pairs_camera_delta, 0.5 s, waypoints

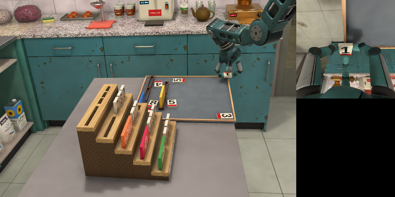R 366 -119 1503, 12 62 77, -79 -41 45, 35, tips 0 -28 152, 24 14 152, -18 11 151. Base. Camera 644, -6 -89 -46

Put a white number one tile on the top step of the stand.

position x=-24 y=-28 z=+9 rotation rx=+9.0 ry=+29.6 rz=+28.2 grip=-15 thumb thumb_x=+0 thumb_y=+5 thumb_z=-1 index index_x=-3 index_y=-2 index_z=-1 middle middle_x=+0 middle_y=+0 middle_z=-1 | base forward=+0 left=+0 turn_left=+0.0
